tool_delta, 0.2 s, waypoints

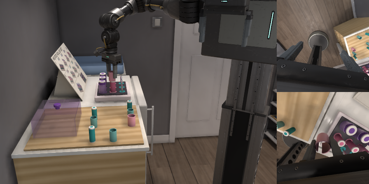R -142 448 1386, 0 100 -1, -71 1 70, 38. L 241 142 768, 0 100 0, -85 0 53, 110. Base. Camera 622, 0 37 93, 100 0 0

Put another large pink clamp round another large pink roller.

R462546500500500500462 L500500500 B500500500
